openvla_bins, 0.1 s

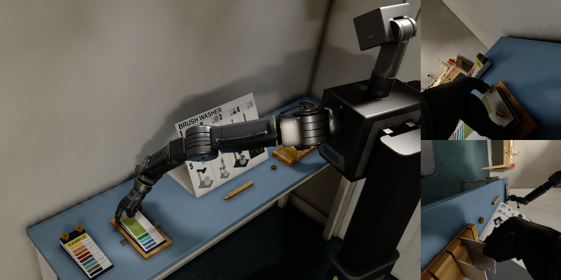R 379 30 1863, -54 24 81, -72 35 -59, 0, tips 12 33 105, 20 43 106, 5 44 105, -8 34 48, -18 34 44. L -285 269 1527, -3 83 55, 74 -35 57, 76, tips 13 5 104, 20 -85 104, 6 -83 106, -8 -36 47, -18 -35 43. Base. Camera 1157, 8 -81 -58

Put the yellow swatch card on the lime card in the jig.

129 117 120 127 128 129 1 128 128 128 128 128 128 128 128 128 128 128 128 128 128 128 128 128 128 128 128 128 250 128 129 128 128 127 128 128 127 128 128 128 128 128 128 128 128 128 128
